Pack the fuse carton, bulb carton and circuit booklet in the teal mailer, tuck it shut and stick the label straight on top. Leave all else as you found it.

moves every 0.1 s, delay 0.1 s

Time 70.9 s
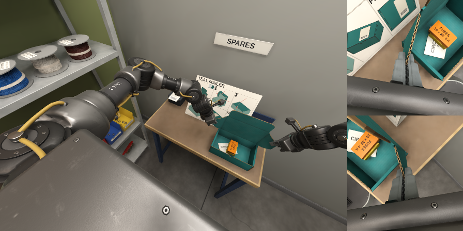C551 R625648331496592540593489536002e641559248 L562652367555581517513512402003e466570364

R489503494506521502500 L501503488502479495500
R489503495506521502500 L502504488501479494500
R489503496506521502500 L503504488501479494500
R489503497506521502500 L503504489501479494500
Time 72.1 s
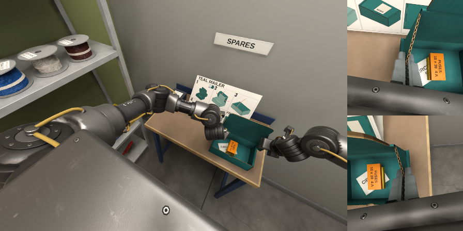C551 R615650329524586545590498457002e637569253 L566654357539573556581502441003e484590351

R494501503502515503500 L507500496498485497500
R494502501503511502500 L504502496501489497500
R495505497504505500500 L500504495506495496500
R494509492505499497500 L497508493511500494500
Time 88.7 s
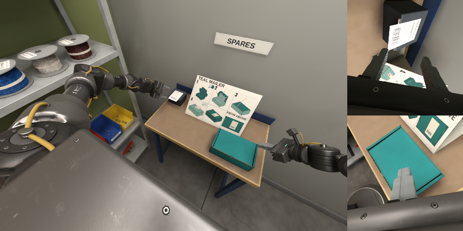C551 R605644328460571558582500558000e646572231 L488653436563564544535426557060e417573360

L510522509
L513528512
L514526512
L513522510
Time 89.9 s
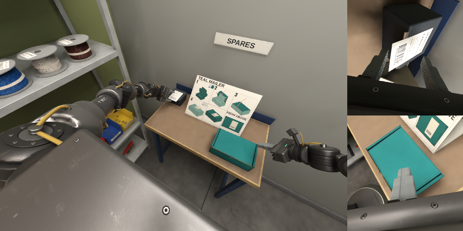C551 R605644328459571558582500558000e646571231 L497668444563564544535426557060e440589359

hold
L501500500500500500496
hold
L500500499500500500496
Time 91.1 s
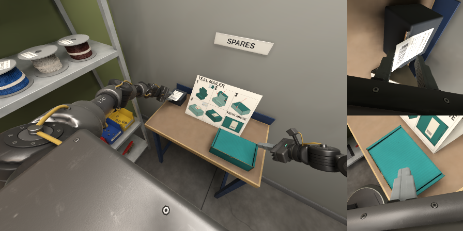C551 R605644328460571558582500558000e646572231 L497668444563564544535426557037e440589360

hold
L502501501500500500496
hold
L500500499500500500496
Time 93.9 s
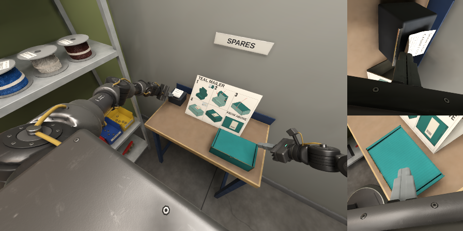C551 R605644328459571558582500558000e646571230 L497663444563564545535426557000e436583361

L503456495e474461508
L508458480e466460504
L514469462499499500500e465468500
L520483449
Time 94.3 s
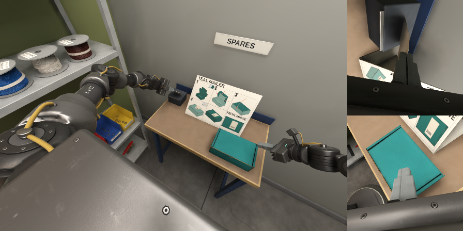C551 R605645328459571558582500558000e646572231 L499649440563564545535426557000e424570363

L523490446
L527495446
L531496448
L534496449499501500500
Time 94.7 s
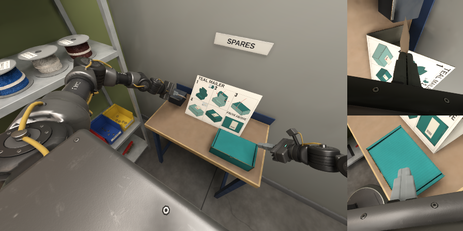C551 R605645328459571558582500558000e646572231 L508645420562564545535426558000e418567362

L536496450e510500503
L538496452500501500500e518501505
L540497453e524503506
L541498455501501499500e527507505
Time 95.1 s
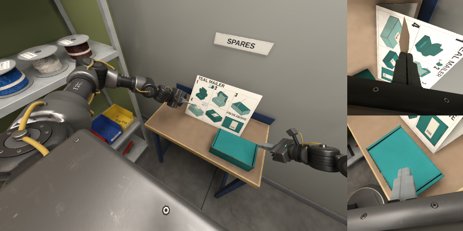C551 R605645328459571558582500558000e646572231 L522643401562564545535426558000e424568363

L541500456501501499500e531511504
L542502457502501499500e535513503
L542504458502500499500e538515502
L542505458503499498500e542519499
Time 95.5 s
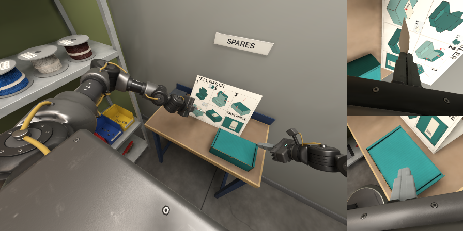C551 R605645328460571558582500558000e646572231 L538644385563563545535425556000e437572365

L543506458503499498500e544520497
L543505457503499498500e547520494
L544504458503500498500e548518492
L543503458503500498500
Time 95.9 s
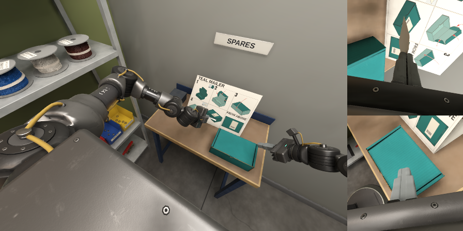C551 R605644328460571558582500558000e646571231 L554645369564559548532422553000e454580363

L543501458503500498500
L543500458503499498500
L543500458e551515480
L542503459502500499500e550514477
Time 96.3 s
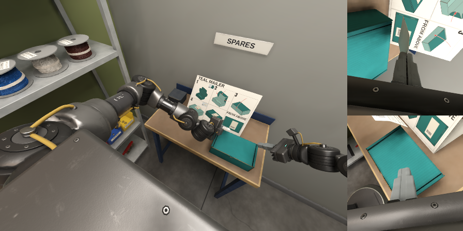C551 R605644328460571558582500558000e646572231 L571646353565556551530419550000e473587357

L539506463502500498500e547511476
L530513471502500499500e537510478
L519515481
L508510492501500499500
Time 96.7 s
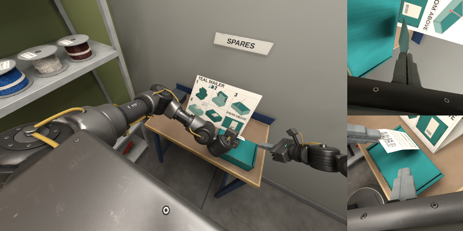C551 R605645328459571558582500558000e646572231 L584650340566554552529417549000e487591349

hold
hold
L499500500
hold
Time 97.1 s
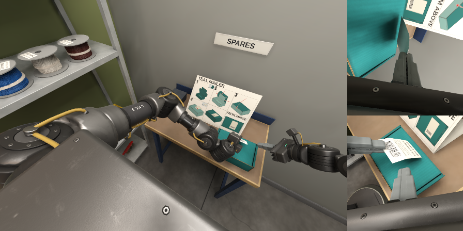C551 R605645328459571558582500558000e646572231 L586651339567553553528417548000e489590348

L500505498
L500512496
R497504504 L499518494
R492512510 L497518491
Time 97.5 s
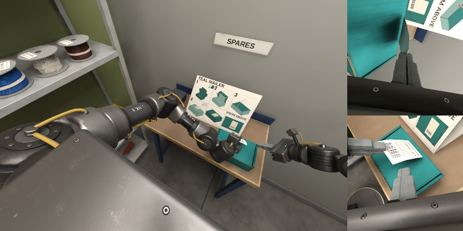C551 R605645328459571558582500558000e646572231 L585654338567553553528417548000e490591347

R485524518 L496517491
R479534525 L494517491
R475540529 L495518492
R475541530 L496518493
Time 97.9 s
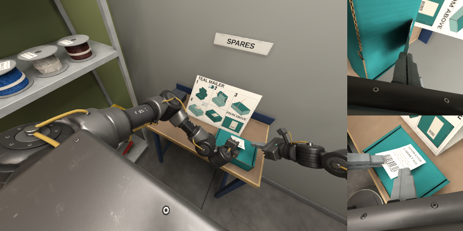C551 R599654335459571558582500558000e640580241 L584661334567553553528417548000e492593344

R481538523 L497518495
R489532512 L498517496
R497525504 L499514498
R500518500
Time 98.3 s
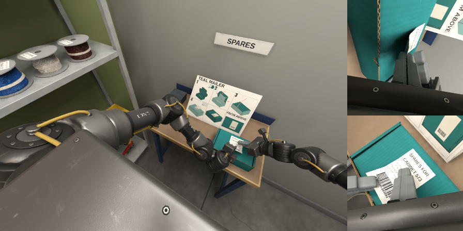C551 R593668343459571558582500558000e632588249 L583668332567553552528417548000e494596341

R501512499
hold
hold
L500499500500500501510
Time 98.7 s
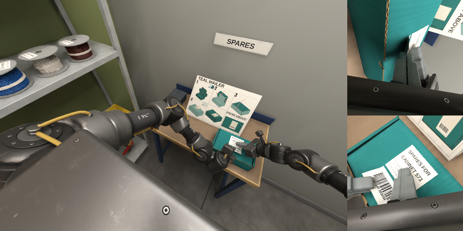C551 R593671343459570558582500558000e632590249 L583669333567553553528417548000e495596341

L500498501500500501514
L500497502
L500496502
L498495500
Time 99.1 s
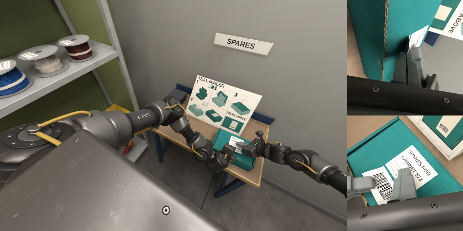C551 R593671343459570559582500558000e632590249 L583669333566554552529417548000e494596342

R500506499 L495495497
L490497493
L487496491
L485492491
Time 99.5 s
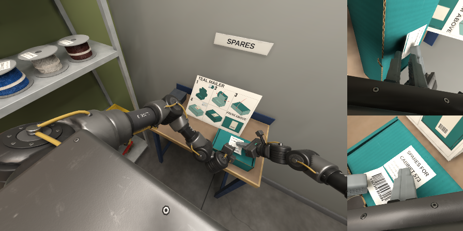C551 R594671344459570559582499557000e632590249 L581667331566553553529417548014e493595343

R499505499 L483487491500500500511
R502500503 L476479494
R504494508 L468473499500500500510
R509494515 L464469504
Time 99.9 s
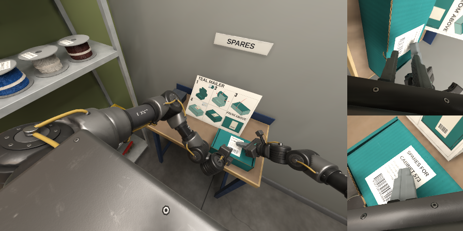C551 R594671344459570558582500558000e631589250 L573661328566553553529417548032e491588348

R510497519 L464470505500500500505
R508505513 L470474504
R503508505 L479481502
R499501497 L489490501
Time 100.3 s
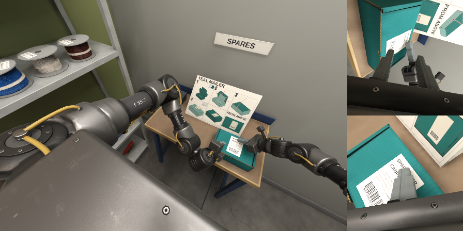C551 R597670349459571558582500558000e629589254 L560650329567553552529417548040e491575353

R496493490
R488492479 L500500501
R481494468
R478499462e516500472
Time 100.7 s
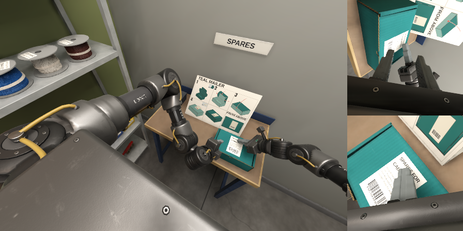C551 R594669344460571558582500558000e632588248 L558649329566553552529417548040e491573354

R480499465
R485503475
R491507486
R496511494
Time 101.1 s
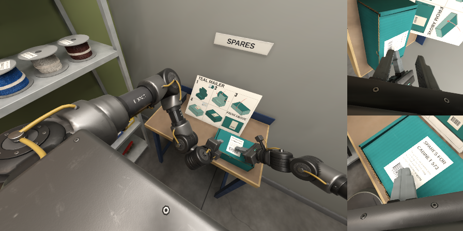C551 R587669333460571558582500557000e636589242 L558648330566553553529417548040e491574354

R499509498
R499498499
R501486499500500500510
R506471496
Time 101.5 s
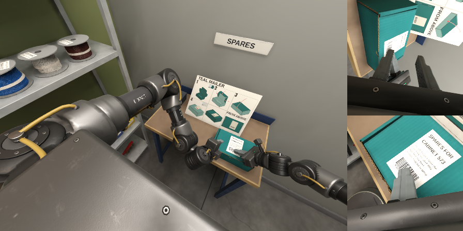C551 R586670331459571558582500558000e636589241 L558648330566553552529417548040e491574354

R514462492500500500523
R520457488
R524458485500500500512
R524461484
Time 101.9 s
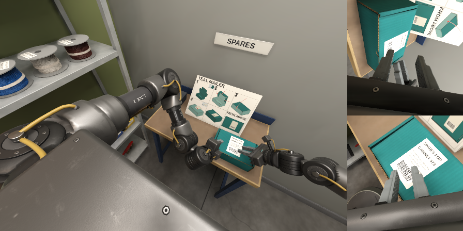C551 R592656328460571558582499557030e643579234 L558648330566553552529417548040e491573354

R523464485500500500505
R518471488
R513479492
R507489495
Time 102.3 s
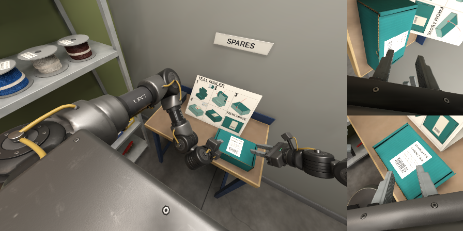C551 R600643323460571558582499557040e647571226 L558648330566553552529417548040e491573354

R503495499
R500499500
hold
hold
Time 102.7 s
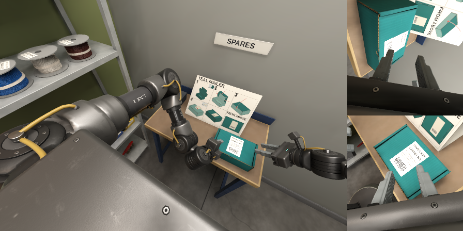C551 R601641322460571558582500557040e648571226 L558648330566553552529417548040e491573354

hold
hold
hold
hold
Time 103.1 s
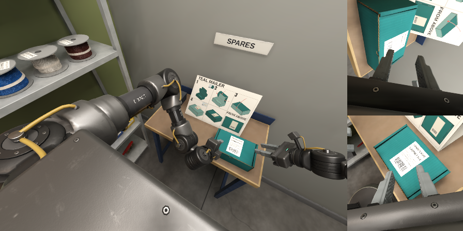C551 R601641322460571558582500557040e648571226 L558648330566553552529417548040e491574354

hold
hold
hold
hold
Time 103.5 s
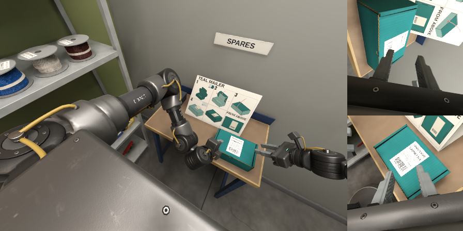C551 R601641322460571558582500557040e648571226 L558648330566553552529417548040e491574354

done
